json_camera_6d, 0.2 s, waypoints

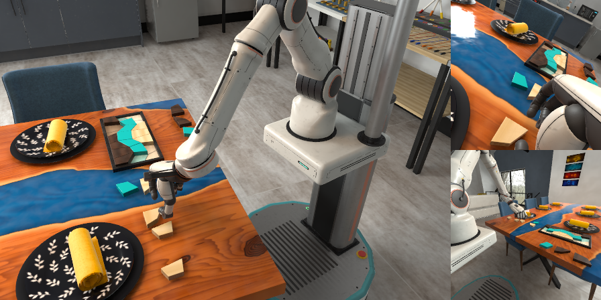R -196 166 1090, -20 85 49, -45 -52 72, 27, tips 24 32 155, 24 101 157, 9 62 105, -14 58 93, -31 55 84. Base. Camera 798, 0 -82 -57
{"arm": {"position": [-0.196, 0.166, 1.090], "rotation": [-0.869, 0.074, -0.489, -0.452, -0.520, 0.725], "gripper": 0.027, "thumb": [0.024, 0.032, 0.155], "index": [0.024, 0.101, 0.157], "middle": [0.009, 0.062, 0.105], "ring": [-0.014, 0.058, 0.093], "little": [-0.031, 0.055, 0.084]}, "base": [0.000, 0.000, 0.000]}

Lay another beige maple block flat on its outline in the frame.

{"arm": {"position": [-0.181, 0.197, 1.052], "rotation": [-0.878, 0.098, -0.469, -0.449, -0.513, 0.732], "gripper": 0.028, "thumb": [0.023, 0.033, 0.155], "index": [0.024, 0.100, 0.157], "middle": [0.009, 0.062, 0.106], "ring": [-0.014, 0.058, 0.093], "little": [-0.030, 0.055, 0.084]}, "base": [0.000, 0.000, -0.001]}
